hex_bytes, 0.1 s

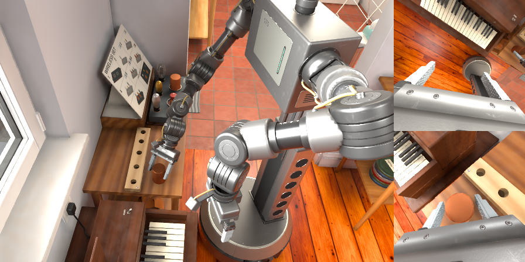R -94 1126 816, -31 81 -50, -85 0 52, 70. L 105 775 422, 0 100 0, -28 0 96, 110. Base. Camera 1941, 5 73 69, 100 -6 0

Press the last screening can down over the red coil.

7FF80780A8008008005C7800800800800800800000800800800
